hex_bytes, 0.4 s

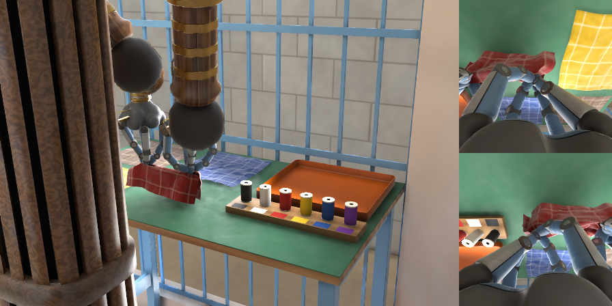R -119 527 1375, 0 100 0, -24 0 97, 0, tips 0 5 176, 15 2 169, 0 23 178, -17 1 169. L -257 526 1454, 0 100 0, -97 0 -24, 0, tips 0 1 180, 15 0 168, 7 -11 174, -10 -11 182. Base. Camera 618, -1 33 94, 100 2 0

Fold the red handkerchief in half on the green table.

7F97FF728800800800FFF8008008008008008008008008008008008008007F9725800800800FF8800800800800800800800800800800800800800800800
